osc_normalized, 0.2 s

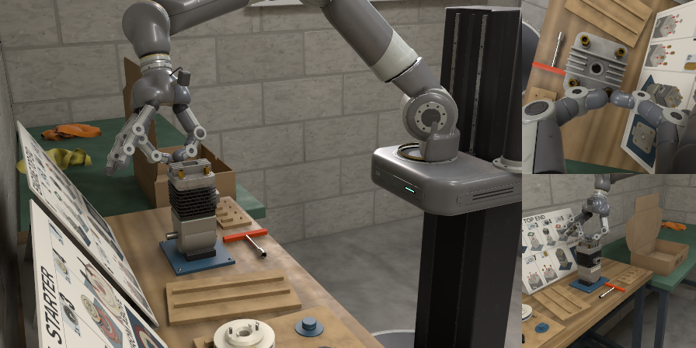R 671 23 1039, -1 42 -91, 96 24 11, 2, tips 0 -14 158, 30 114 165, 0 12 160, -30 114 166. Base. Camera 898 1036 1364, -35 -88 -33, -92 38 -2

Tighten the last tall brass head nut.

[0.000, 0.000, 0.000, 0.005, 0.162, -0.345, 1.00, 0.000, 0.000, 0.000, 0.000, -0.030, 0.016, 0.000, 0.000, 0.000, 0.000, -0.030, 0.015, 0.000, 0.000, 0.000]
